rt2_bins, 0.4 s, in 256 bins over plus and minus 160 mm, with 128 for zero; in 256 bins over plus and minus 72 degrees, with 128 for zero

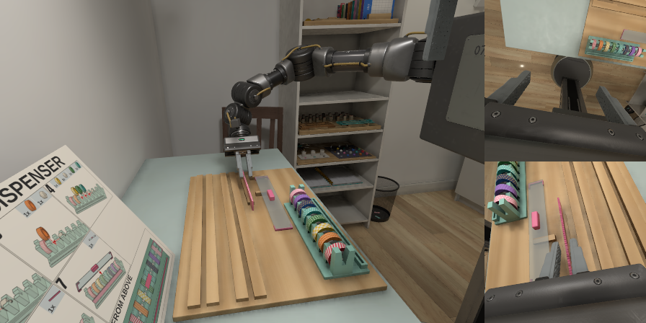R 566 -287 65, -5 71 -71, 100 8 0, 17. L 365 174 391, 0 0 -100, 0 -100 0, 110. Camera 607 422 389, -4 -93 -37, -100 6 -4

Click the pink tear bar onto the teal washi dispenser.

0 128 128 114 128 128 128 216 128 128 128 128 128 128 0
